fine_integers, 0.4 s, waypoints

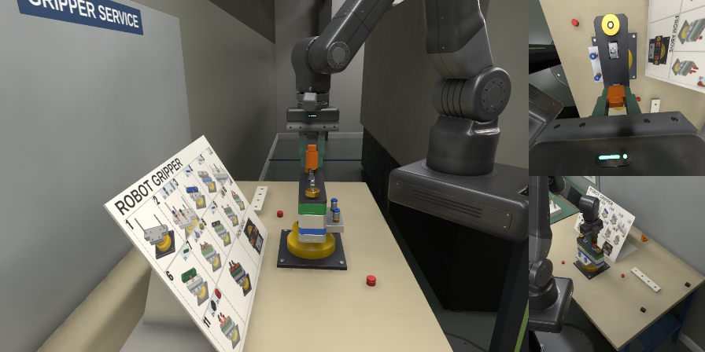R 228 341 990, 0 0 -100, 68 74 0, 25. Base. Camera -294 848 1201, 77 -55 -32, -59 -81 -3
22785,34100,99019,-11414,-29250,-18,2540,0,0,0

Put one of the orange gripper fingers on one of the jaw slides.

22798,34093,98275,-11414,-29249,-15,0,2,3,0
